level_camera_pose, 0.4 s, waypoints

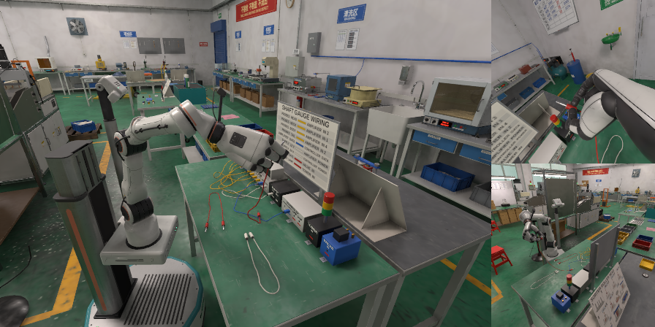R 98 298 708, 62 57 54, 67 -2 -74, 0, tips 24 53 154, 26 79 156, 9 64 89, -15 61 79, -31 60 72. Base. Camera 1554, 0 42 91, 100 0 0
R525575427562557554567498426000t500500500i500500500m500500500r500500500l500500500 B500500500

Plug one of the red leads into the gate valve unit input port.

R526575424564557552565497424000t502508496i501492496r500501500l501499500
